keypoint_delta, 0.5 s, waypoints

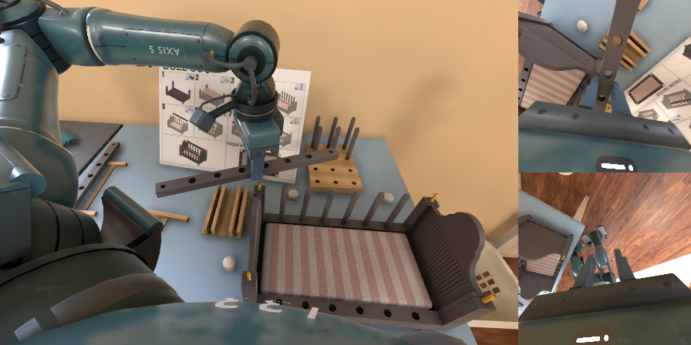R 488 214 34, -19 97 -16, 64 0 -77, 35. L -9 317 329, -2 100 0, -30 -1 95, 23. Base. Head 36 45. Camera 513, 0 71 71, 100 0 0

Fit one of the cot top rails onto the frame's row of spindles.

R500500500500500500500500500 L653482476517501479489500521 B500500500 E500500
